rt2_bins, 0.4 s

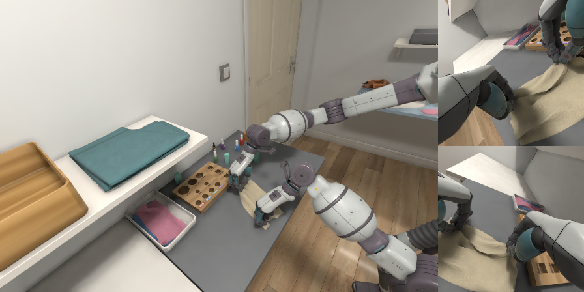R 777 -54 55, -4 6 -100, 71 71 2, 0, tips 21 54 151, 29 68 154, 6 67 153. L 654 64 19, 7 -4 -100, -76 -65 -3, 0, tips 23 -52 149, 29 -70 152, 6 -74 152. Base. Camera 631 606 755, 28 -78 -57, -96 -27 -9

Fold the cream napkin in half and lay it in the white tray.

0 128 128 128 128 128 128 255 128 128 128 128 128 128 128 128 128 128 128 130 128 128 128 254 128 127 128 128 129 128 128 129 128 128 128 128
